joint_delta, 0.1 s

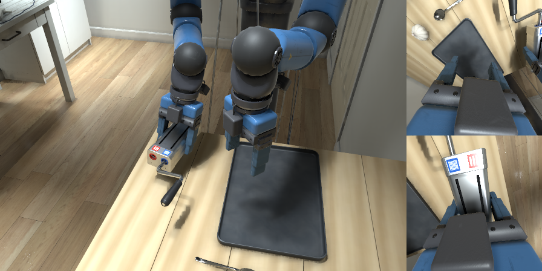R joints -22 -3 103 -12 -90 27, 447 -122 79, 23 -14 -96, -13 -99 11, 69. L joints -15 27 84 2 -112 -26, 565 79 192, -3 -2 -100, -66 -75 3, 73. Torso joints 776. Camera 1066 157 648, -74 -24 -63, -30 95 -1

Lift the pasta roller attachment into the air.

R505491525502498417490 L463509479500509449467
